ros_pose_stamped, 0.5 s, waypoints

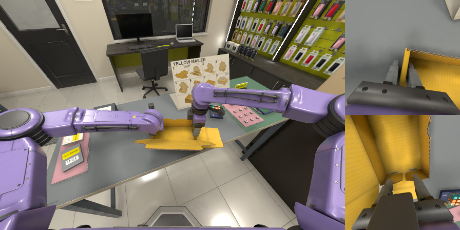R 477 -113 77, -1 0 -100, 100 -4 -1, 57. L 519 96 24, 50 7 -86, -2 -100 -9, 25. Base. Head 0 46. Camera 127 0 534, 70 0 -72, 0 -100 0
right_pose: {position: {x: 0.4766, y: -0.1127, z: 0.0774}, orientation: {x: -0.720, y: -0.694, z: 0.003, w: 0.002}}
right_gripper: {position: 0.0570}
left_pose: {position: {x: 0.5187, y: 0.0960, z: 0.0242}, orientation: {x: -0.965, y: 0.020, z: -0.258, w: 0.042}}
left_gripper: {position: 0.0247}
base: {forward: 0.0000, left: 0.0000, turn_left: 0.000}
head: {pan: -0.002, tilt: 0.801}

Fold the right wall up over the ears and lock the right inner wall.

right_pose: {position: {x: 0.4809, y: -0.1434, z: 0.0570}, orientation: {x: -0.720, y: -0.694, z: 0.004, w: 0.002}}
right_gripper: {position: 0.0179}
left_pose: {position: {x: 0.5248, y: 0.0943, z: 0.0150}, orientation: {x: -0.960, y: 0.018, z: -0.274, w: 0.055}}
left_gripper: {position: 0.0204}
base: {forward: -0.0001, left: 0.0000, turn_left: 0.001}
